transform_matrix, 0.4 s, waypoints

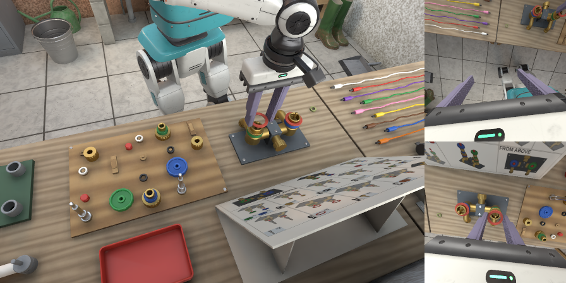R 536 -125 969, 0 0 -100, -28 -96 0, 45. L 341 229 1179, 0 0 -100, 0 -100 0, 128. Base. Camera 771 -459 1429, -43 36 -83, 57 82 6
right matrix: 0.959 -0.282 -0.002 0.536 -0.283 -0.959 -0.002 -0.125 -0.001 0.002 -1.000 0.969; gripper: 0.045
left matrix: 1.000 0.000 -0.001 0.341 0.000 -1.000 -0.001 0.229 -0.001 0.001 -1.000 1.179; gripper: 0.128
base: 0.000 0.000 0.000

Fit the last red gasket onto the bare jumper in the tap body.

right matrix: 0.959 -0.282 0.000 0.536 -0.282 -0.959 -0.002 -0.126 0.001 0.002 -1.000 0.947; gripper: 0.035
left matrix: 1.000 0.000 -0.001 0.341 0.000 -1.000 -0.001 0.228 -0.001 0.001 -1.000 1.179
